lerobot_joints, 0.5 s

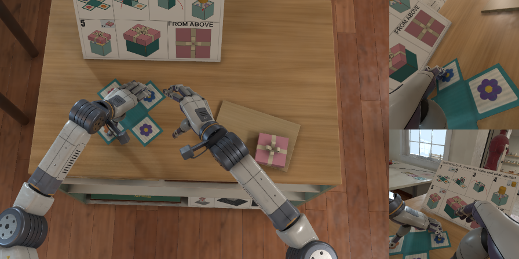R joints 86 39 -73 84 79 -39 39, 713 -84 867, 19 57 -80, 91 19 36, 96, tips 15 -12 123, 21 106 124, 4 106 125, -13 107 122, -28 104 102. L joints 80 12 -64 47 71 -63 -7, 756 50 718, 0 0 -100, -79 62 0, 96, tips 15 36 106, 21 -130 107, 4 -130 108, -13 -131 104, -30 -123 86. Torso joints 415. Base. Camera 330 -146 2023, 28 0 -96, 2 -100 1
{"right_j1.pos": 86.3, "right_j2.pos": 39.3, "right_j3.pos": -73.3, "right_j4.pos": 83.6, "right_j5.pos": 79.2, "right_j6.pos": -39.2, "right_j7.pos": 38.9, "right_grip.pos": 100, "right_thumb_x.pos": 15.0, "right_thumb_y.pos": -12.1, "right_thumb_z.pos": 123.1, "right_index_x.pos": 21.1, "right_index_y.pos": 105.7, "right_index_z.pos": 124.2, "right_middle_x.pos": 4.0, "right_middle_y.pos": 106.4, "right_middle_z.pos": 125.3, "right_ring_x.pos": -12.5, "right_ring_y.pos": 106.8, "right_ring_z.pos": 121.6, "right_little_x.pos": -28.1, "right_little_y.pos": 104.4, "right_little_z.pos": 102.2, "left_j1.pos": 80.0, "left_j2.pos": 11.5, "left_j3.pos": -64.4, "left_j4.pos": 47.2, "left_j5.pos": 71.0, "left_j6.pos": -63.2, "left_j7.pos": -7.4, "left_grip.pos": 100, "left_thumb_x.pos": 15.1, "left_thumb_y.pos": 36.5, "left_thumb_z.pos": 106.2, "left_index_x.pos": 21.0, "left_index_y.pos": -130.0, "left_index_z.pos": 107.4, "left_middle_x.pos": 3.9, "left_middle_y.pos": -130.2, "left_middle_z.pos": 107.8, "left_ring_x.pos": -12.7, "left_ring_y.pos": -131.3, "left_ring_z.pos": 104.1, "left_little_x.pos": -30.4, "left_little_y.pos": -123.3, "left_little_z.pos": 85.5, "t1.pos": 415.1, "forward.pos": 0.0, "left.pos": 0.0, "turn_left.pos": 0.0}

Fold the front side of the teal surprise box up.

{"right_j1.pos": 86.2, "right_j2.pos": 39.0, "right_j3.pos": -73.3, "right_j4.pos": 83.1, "right_j5.pos": 79.4, "right_j6.pos": -39.2, "right_j7.pos": 38.6, "right_grip.pos": 100, "right_thumb_x.pos": 14.9, "right_thumb_y.pos": -12.0, "right_thumb_z.pos": 123.1, "right_index_x.pos": 21.1, "right_index_y.pos": 105.6, "right_index_z.pos": 124.3, "right_middle_x.pos": 3.9, "right_middle_y.pos": 106.3, "right_middle_z.pos": 125.3, "right_ring_x.pos": -12.6, "right_ring_y.pos": 106.7, "right_ring_z.pos": 121.6, "right_little_x.pos": -28.1, "right_little_y.pos": 104.3, "right_little_z.pos": 102.2, "left_j1.pos": 77.3, "left_j2.pos": 12.9, "left_j3.pos": -62.1, "left_j4.pos": 48.3, "left_j5.pos": 76.6, "left_j6.pos": -64.7, "left_j7.pos": -21.4, "left_grip.pos": 100, "left_thumb_x.pos": 14.8, "left_thumb_y.pos": 36.1, "left_thumb_z.pos": 106.6, "left_index_x.pos": 20.9, "left_index_y.pos": -130.1, "left_index_z.pos": 107.3, "left_middle_x.pos": 4.0, "left_middle_y.pos": -129.2, "left_middle_z.pos": 108.8, "left_ring_x.pos": -12.6, "left_ring_y.pos": -131.3, "left_ring_z.pos": 104.1, "left_little_x.pos": -30.9, "left_little_y.pos": -124.4, "left_little_z.pos": 84.0, "t1.pos": 414.8, "forward.pos": 0.0, "left.pos": -0.2, "turn_left.pos": 0.0}
